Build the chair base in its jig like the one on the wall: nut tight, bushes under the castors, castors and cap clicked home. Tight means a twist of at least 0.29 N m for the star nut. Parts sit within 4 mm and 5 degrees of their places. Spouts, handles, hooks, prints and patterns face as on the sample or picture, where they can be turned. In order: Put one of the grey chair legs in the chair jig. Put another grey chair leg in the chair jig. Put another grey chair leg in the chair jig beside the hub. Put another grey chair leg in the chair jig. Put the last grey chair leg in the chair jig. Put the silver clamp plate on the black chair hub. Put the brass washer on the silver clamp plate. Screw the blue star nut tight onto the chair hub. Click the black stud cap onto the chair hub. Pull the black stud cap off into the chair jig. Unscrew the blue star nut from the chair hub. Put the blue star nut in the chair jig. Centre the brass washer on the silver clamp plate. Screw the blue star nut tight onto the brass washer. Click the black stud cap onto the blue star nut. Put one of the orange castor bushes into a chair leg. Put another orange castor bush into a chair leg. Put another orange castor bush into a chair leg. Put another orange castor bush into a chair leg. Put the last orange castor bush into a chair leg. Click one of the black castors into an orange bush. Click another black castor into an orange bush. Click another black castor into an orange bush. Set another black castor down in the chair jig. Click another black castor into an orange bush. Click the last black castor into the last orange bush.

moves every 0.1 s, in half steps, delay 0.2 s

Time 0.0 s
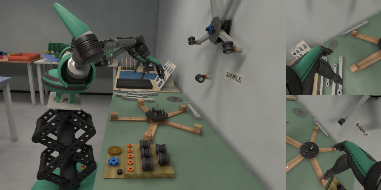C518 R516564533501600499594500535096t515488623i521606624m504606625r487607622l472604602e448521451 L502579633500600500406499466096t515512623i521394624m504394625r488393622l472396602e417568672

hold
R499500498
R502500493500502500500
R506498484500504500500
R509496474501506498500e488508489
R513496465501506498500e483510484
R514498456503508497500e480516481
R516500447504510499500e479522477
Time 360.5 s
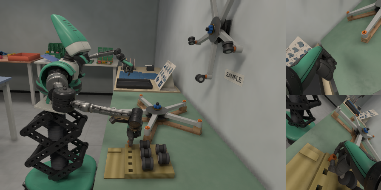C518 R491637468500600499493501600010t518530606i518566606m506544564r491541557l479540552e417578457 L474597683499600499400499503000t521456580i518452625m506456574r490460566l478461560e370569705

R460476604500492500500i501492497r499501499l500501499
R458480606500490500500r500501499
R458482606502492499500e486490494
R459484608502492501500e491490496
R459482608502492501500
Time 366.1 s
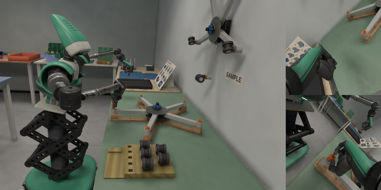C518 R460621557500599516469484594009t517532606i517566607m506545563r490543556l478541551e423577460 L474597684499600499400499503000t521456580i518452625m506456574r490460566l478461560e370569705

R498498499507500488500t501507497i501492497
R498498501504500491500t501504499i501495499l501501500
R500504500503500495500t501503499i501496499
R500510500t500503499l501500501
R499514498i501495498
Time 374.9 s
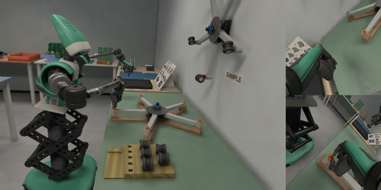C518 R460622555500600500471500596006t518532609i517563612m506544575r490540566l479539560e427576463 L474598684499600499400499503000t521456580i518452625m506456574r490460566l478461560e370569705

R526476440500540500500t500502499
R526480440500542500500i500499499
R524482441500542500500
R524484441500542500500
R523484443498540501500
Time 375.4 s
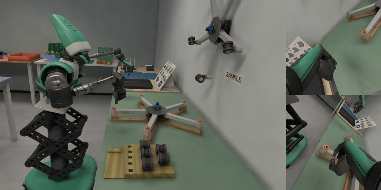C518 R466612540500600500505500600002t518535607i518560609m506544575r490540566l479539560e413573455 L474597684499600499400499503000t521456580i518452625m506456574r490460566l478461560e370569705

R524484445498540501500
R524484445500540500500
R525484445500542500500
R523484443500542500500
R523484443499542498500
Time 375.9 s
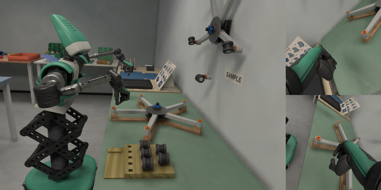C518 R471608527500600500537500593002t518535607i518560608m506544575r490540566l479539560e401572451 L474597684499600499400499503000t521456580i518452625m506456574r490460566l478461560e370569705

R523484443498540499500
R524482445498540501500
R525482445500542500500
R525482443500542500500
R525484443500540500500
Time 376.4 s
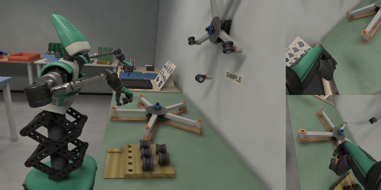C518 R478604511500600500570500571002t518535607i518560608m506544575r490540566l478539560e393571449 L473597684499600499400499503000t521456580i518452625m506456574r490460566l478461560e370569705

R524484441500540500500
R526482440498542499500
R524482441498542501500
R524484445500536500500
R519486453500530500500
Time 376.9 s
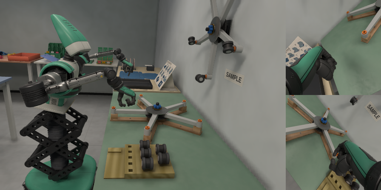C518 R484599495500600500591500541002t518535607i518560608m506544575r490540566l479539560e390570449 L474597684499600499400499503000t521456580i518452625m506456574r490460566l478461560e370569705

R515490464498522501500
R510494478498514499500
R505496490
R499498498500502500500
hold
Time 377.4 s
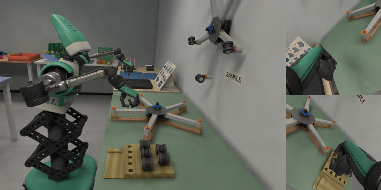C518 R488596485500600500598500518002t518535607i518560608m506544575r490540566l478539560e390570449 L474597684499600499400499503000t521456580i518452625m506456574r490460566l478461560e370569705

hold
R500500500
B503495495
B509487485
B516477474
B522468464
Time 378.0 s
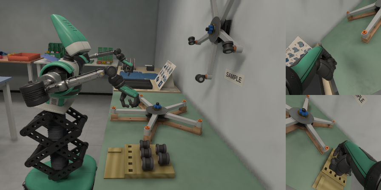C518 R488596484500600500599500516002t518535607i518560608m506544575r490540566l479539560e390570448 L474597683499600499400499503000t521456580i518452625m506456574r490460566l478461560e370569705

B528459455
B532452448
B534446442
B536443438
B537441435
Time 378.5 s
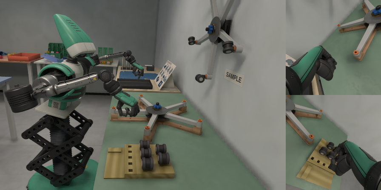C518 R488596451500600500600500503002t518535607i518560608m506544575r490540566l479539560e385570429 L500598650499600499401499516000t521456580i518452625m506456574r490460566l478461560e400569686

B538441435
B537442437
B535446441
B531451446
B527458453
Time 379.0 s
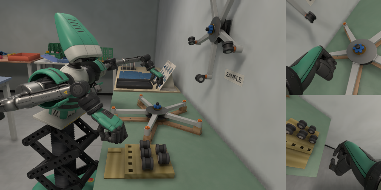C518 R476596396500600500598500480002t518535607i518560608m506544575r490540566l479539560e371570398 L533598588499600499408499538000t521456580i518452625m506456574r490460566l478461560e443569645

B522466462
B517476473
B511485483
hold
hold
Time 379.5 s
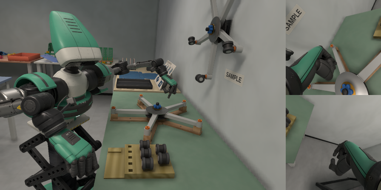C518 R461596360500600500594500466002t518535607i518560608m506544575r490540566l479539560e358570379 L546597541499600500414499552000t521456580i518452625m506456574r490460566l478461560e467569612

hold
hold
hold
hold
Lt500499504i499495502m500500502
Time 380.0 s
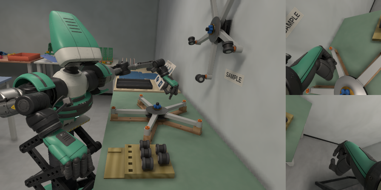C518 R460596359500600500593500464002t518535607i518560608m506544575r490540566l479539560e357570378 L547597539499600499415499553000t521456580i518452625m506456574r490460566l478461560e469569609

Lt498504522i499479504m499498515r500501507l500501502
Lt496524540i501465504m499486536r499495531l501503518
Lt495548537i502455500m498455546r497464552l498485542
Lt496550519i503462496m499442532r495439545l494449543
Li502475495m499461513r498442521l493439523
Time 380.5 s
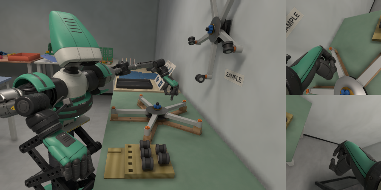C518 R460596359500600500593500464002t518535607i518560608m506544575r490540566l479539560e357570378 L547597538499600500415499553000t520457595i517441627m505456585r491461571l478462562e469569609

Lt499514498i502487497m500477501r502469503l496452499
Lr502487498l500481494
Ll501491496
L499500496500502500500t500491501i501507501m500506500r500502499l501503502
L495504483500506500500t500485501i500513501m500512500r500510499l500507503
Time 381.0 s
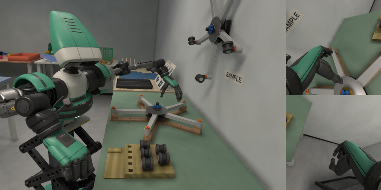C518 R460596359500600500593500464002t518535607i518560608m506544575r490540566l479539560e357570378 L547597538499600500415499553096t515512623i520395624m504395626r487397623l471399604e469569609

L491508461498512499500t500486501i500514501m500511500r500511500l500510505
L485516434497520497500t500488500i500512500m500511500r500511500l500510503
L481522414495526497500t500489500i500511500m500512500r500512500l500505502
L477524400495530497500t500495500i500504500m500511500r500511500l500505501
L476524397495532497500t500496500i500504500m500505500r500505500l500504500
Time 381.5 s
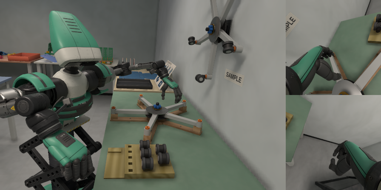C518 R460596359500600500593500464002t518535607i518560608m506544575r490540566l479539560e357570378 L546599531500600498420501560072t515496625i521411626m504407626r488407622l472410609e471570608

L478524396495534497500t500499500i500501500m500500499r500503500
L476526397495534497500t500494500i500504500m500500499r500502500
L476526397495534497500t500499500i500501500m500502500
L476526397493534496500t500496500i500503500e550522450
L478526396493534496500t500502500i501500500e550520444
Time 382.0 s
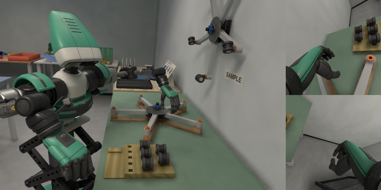C518 R460596359500600500593500464002t518535607i518560608m506544575r490540566l479539560e357570378 L539606505501600494440505580056t515488625i521418626m504416625r488417622l473416609e484575599

L478524396494532495500i500499500
L478524396495532497500t500502500i500499500
L476526399495532497500
L476528399493532496500
L478528404493530496500
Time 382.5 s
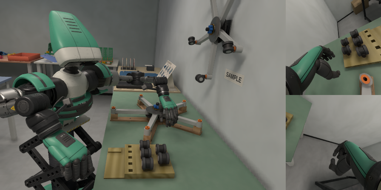C518 R460596359500600500593500464002t518535607i518560608m506544575r490540566l479539560e357570378 L533612478501599489466510593054t515487625i521419626m504419625r488418622l472416609e497581584

L482528418495526497500
L486526439498520499500e516514449
L492524465498512499500
L495516485
L499510496
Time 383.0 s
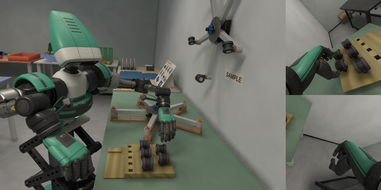C518 R460596358500600500593500464002t518535607i518560608m506544575r490540566l479539560e357570378 L528620455500599485490514598054t515487625i521419626m504419625r488418622l472416609e504588566

hold
hold
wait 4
L499498502
hold
hold
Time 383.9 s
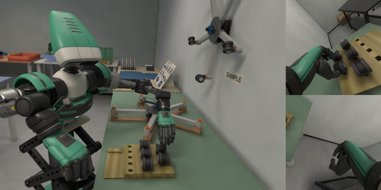C518 R460596358500600500593500464002t518535607i518560608m506544575r490540566l479539560e357570378 L527622453500599485492515598054t515487625i521419626m504419625r488418622l472416609e505589565

hold
L501512502
L501526502498502501500
L501542502
L499548502
L498540501
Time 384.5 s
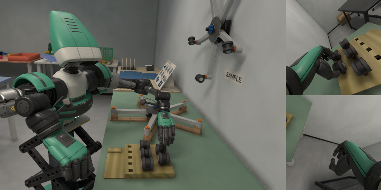C518 R460596358500600500593500464002t518535607i518560608m506544575r490540566l479539560e357570378 L527624454500599484493516598054t515487625i521419626m504419625r488418622l472416609e504590565

L500526500
L500512500
hold
hold
hold
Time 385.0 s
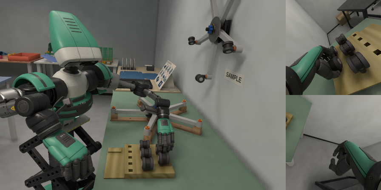C518 R460596358500600500593500464002t518535607i518560608m506544575r490540566l479539560e357570378 L527633454499599484493516598054t515487625i521419626m504419625r488418622l472416609e503593566

Lt500495500i500505500m500505500r500505500l500505500
hold
Li500505500m500505500r500505500l500504500
Lt500501500i500501500m500505500r500505500l500505500
Lt500495499i500503499m500501499r500505500l500506500
Lt501483497i500508499m500502499r500502499
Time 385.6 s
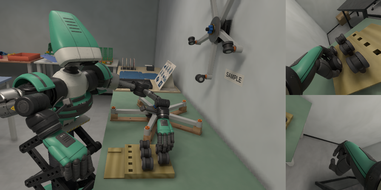C518 R460596358500600500593500464002t518535607i518560608m506544575r490540566l479539560e357570378 L527633454500599484493516598047t515485625i521423626m504423625r488423622l472421609e503593566

Lt502472494i500513498m500505499r500503499
Lt502471493i500514498m500507499r500504499
Lt501471493i500517497m500509498r500504499l500502500
hold
hold
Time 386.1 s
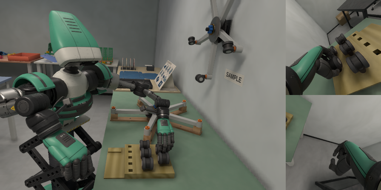C518 R460596359500600500593500464002t518535607i518560608m506544575r490540566l479539560e357570378 L527633454500599484493516598043t516482624i521424625m504424625r487424622l472426609e503593566

hold
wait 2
L500492500
L500478500
L506456505500498500500
L515440514500494500500
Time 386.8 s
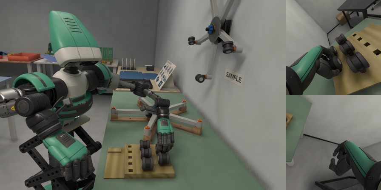C518 R460596358500600500593500464002t518535607i518560608m506544575r490540566l479539560e357570378 L527632454499599484493516598043t515482624i521424625m505424625r487425621l472428609e503593566

L533440536499486498500e499470525
L557454558499478498500e492470542
L574468576500472500500
L580474581498468501500
L580476581498468501500
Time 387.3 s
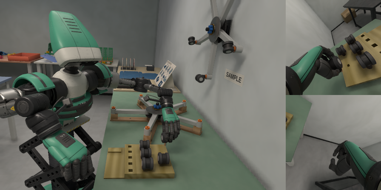C518 R460596358500600500593500464002t518535607i518560608m506544575r490540566l479539560e357570378 L536620462502599484482516597043t515482624i521424625m505424625r487425621l472428609e503588570

L580478581499468498500
L580478581499468498500
L580478581499468498500
L578478581500468500500e490482522
L578478581500468500500e492482517
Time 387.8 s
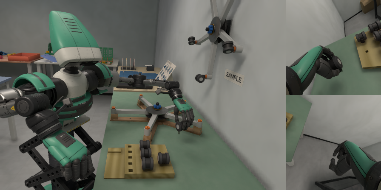C518 R460596358500600500593500464002t518535607i518560608m506544575r490540566l479539560e357570378 L557614483507598484455518588043t515482624i521424625m505424625r487425621l472428609e498584581

L580478581499466498500e495486512
L580478581499466498500e497490505
L579480579499468498500e502490499
L579480579499468498500
L574486574501470498500
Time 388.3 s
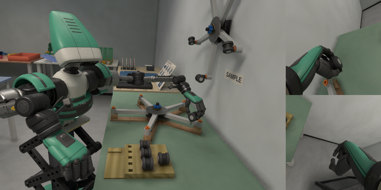C518 R460596358500600500593500464002t518535607i518560608m506544575r490540566l479539560e357570378 L578609503512598486432518571043t515482624i521424625m505424625r487425621l472428609e497581585

L565488566499474498500
L550500548500482500500
L530508531500488500500
L512510513
hold
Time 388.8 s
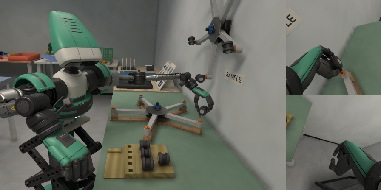C518 R460596359500600500593500464002t518535607i518560608m506544575r490540566l479539560e357570378 L595607519515598489418519555043t515482624i521424625m505424625r487425621l472428609e498579583

L500500500
hold
Lt501471492m499509498r502503500
hold
hold
L500500500
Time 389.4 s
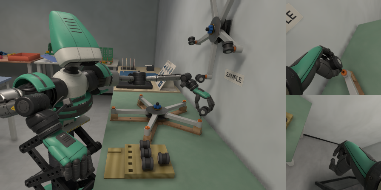C518 R460596358500600500593500464002t518535607i518560608m506544575r490540566l479539560e357570378 L596608520515598489418519553043t515482624i521425625m505424625r488425621l472428609e498580582

L500502500501498502500
L498504501
L498504501501500502500
L499508502501500502500
L501512502
L500514500
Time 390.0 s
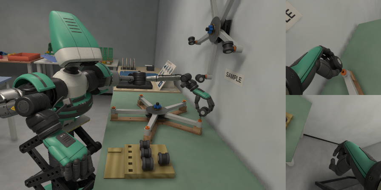C518 R460596358500600500593500464002t518535607i518560608m506544575r490540566l479539560e357570378 L596609520514598490417518553043t515482624i521425625m505424625r488425622l472428609e498580582

L500512500
hold
L500502500
hold
hold
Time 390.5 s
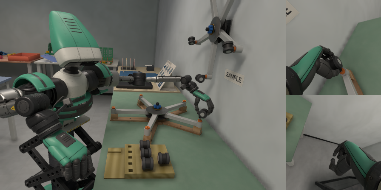C518 R460596359500600500593500464002t518535607i518560608m506544575r490540566l479539560e357570378 L596612520514599490417517553043t515482624i521425625m505424625r488425622l472428609e498581582

L500506500t502466490i499519496m499511497r501504500
L500514500t505452479i499527492m500516495r501506499
L500520500t505450477i499528491r501507499
L500522500t505449476i500529491m500519494r501508499l500503500
L500524500m499520494
L500524500
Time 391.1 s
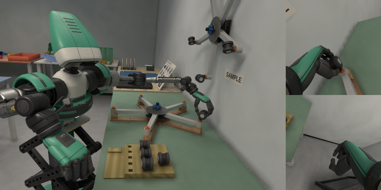C518 R460596359500600500593500464002t518535607i518560608m506544575r490540566l479539560e357570378 L596615521513599490417517553040t516480624i519426625m505424625r488425622l472428609e498582582

L502532499
L502538499
L502538499t506450476i502530490m500518494r501508498
hold
hold
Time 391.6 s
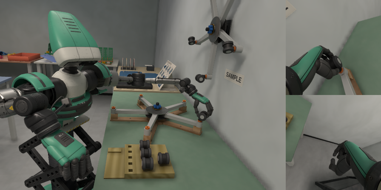C518 R459596359500600500593500464002t518535607i518560608m506544575r490540566l479539560e357570378 L596616521515598489417519553040t516480624i518426625m505424626r487424622l472431609e498582582

hold
L501522496
L501508496
L503498495
L501490496
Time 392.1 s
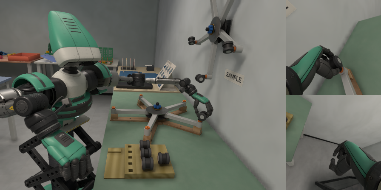C518 R459596359500600500593500464002t518535607i518560608m506544575r490540566l479539560e357570378 L596616521514598489417518552040t517480624i520426625m506424625r487425621l472431609e498583583

L501488496
Le500490500
hold
hold
L499494496t502459485i500522494m499513497r500504499
